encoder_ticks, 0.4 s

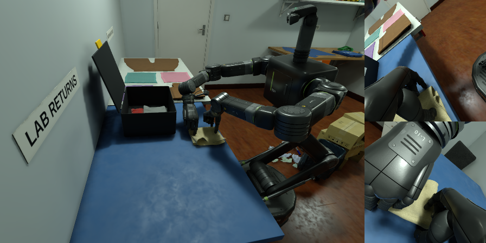R joints 86 18 -82 67 108 -61 -49, 559 28 17, -3 6 -100, 0 100 6, 31, tips 15 15 124, 15 78 126, 7 43 74, -10 40 66, -22 39 60. L joints 97 32 -100 101 105 -51 -28, 443 22 17, -5 7 -100, 1 100 7, 31, tips 15 -15 124, 15 -78 125, 6 -44 74, -10 -40 66, -21 -39 60. Torso joints 192. Base. Camera 792 807 577, -18 -83 -53, -98 18 5
3024,2248,1113,2813,3273,1357,1493,31,15,15,124,15,78,126,7,43,74,-10,40,66,-22,39,60,3154,2415,911,3194,3238,1468,1728,31,15,-15,124,15,-78,125,6,-44,74,-10,-40,66,-21,-39,60,192,0,0,2048

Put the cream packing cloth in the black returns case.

3020,2245,1113,2807,3272,1358,1488,30,15,16,124,15,78,126,7,43,74,-10,40,65,-21,39,59,3149,2415,911,3192,3236,1470,1725,31,15,-15,124,15,-79,125,6,-44,74,-10,-40,65,-21,-39,59,192,0,0,2048
